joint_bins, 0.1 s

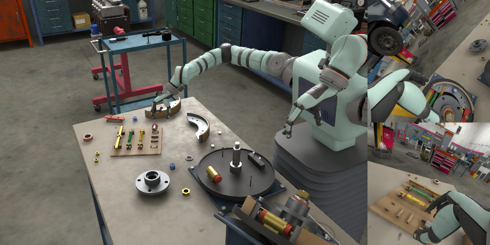R joints 43 85 -36 99 81 -55 82, 571 -405 93, 16 35 -92, 90 -44 -1, 29, tips 13 11 105, 13 68 105, 5 37 62. L joints 114 94 -61 115 132 -110 85, 444 279 379, 0 0 -100, -100 0 0, 81, tips 13 10 103, 18 -89 104, 3 -90 105. Torso joints 213. Base. Camera 983 794 814, -34 -79 -51, -91 41 -3

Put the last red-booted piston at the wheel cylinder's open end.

119 128 131 116 135 144 113 90 128 128 128 128 128 128 128 128 128 128 128 128 128 128 128 128 255 128 128 128 128 128 128 128 128 128 128 128 128 128
